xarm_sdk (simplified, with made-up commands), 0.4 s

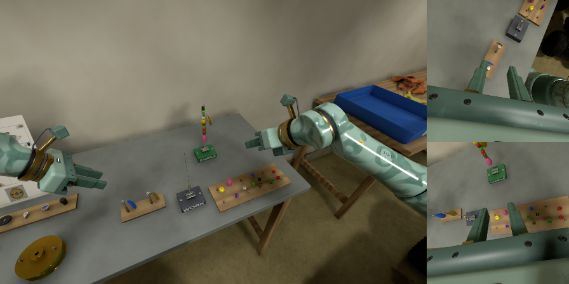R 497 -231 1095, 63 31 -71, 24 -95 -19, 33. L 496 212 1054, 21 -57 -79, -90 -42 7, 35. Base. Camera 123 -19 1464, 73 -17 -66, -22 -97 0
right.set_servo_cartesian([497.2, -231.2, 1095.3, -164.8, -42.6, 3.9])
right.set_gripper_position(253)
left.set_servo_cartesian([496.4, 212.4, 1054.0, 175.0, -37.3, -61.8])
left.set_gripper_position(267)
base.move(0.0, 0.0, 0.0)

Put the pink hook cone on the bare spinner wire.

right.set_servo_cartesian([522.4, -187.4, 1000.9, -174.6, -32.8, 5.6])
left.set_servo_cartesian([512.4, 244.4, 1006.9, 179.4, -27.5, -59.9])
base.move(-0.1, 0.1, 0.0)
